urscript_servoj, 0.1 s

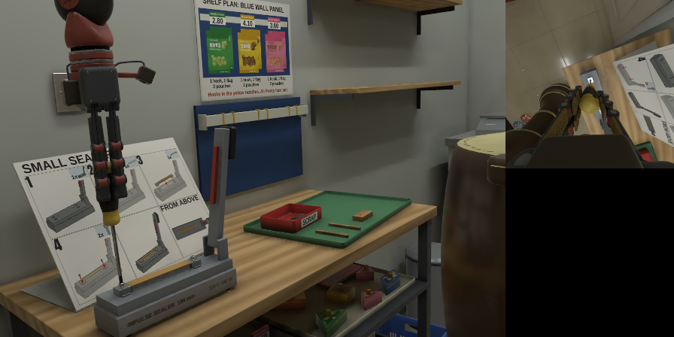R joints -53 34 22 74 0 51 -42, 442 541 243, -1 -2 -100, 100 8 -1, 32. Torso joints 354. Camera -318 636 380, 90 -41 -17, -42 -90 -5
servoj([-0.9193, 0.6018, 0.3772, 1.2931, 0.0014, 0.8845, -0.7276])
rq_move(194)
set_torso([0.354])

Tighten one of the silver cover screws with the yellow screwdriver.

servoj([-0.9176, 0.5989, 0.3839, 1.2968, 0.0018, 0.8674, -0.2762])
rq_move(212)
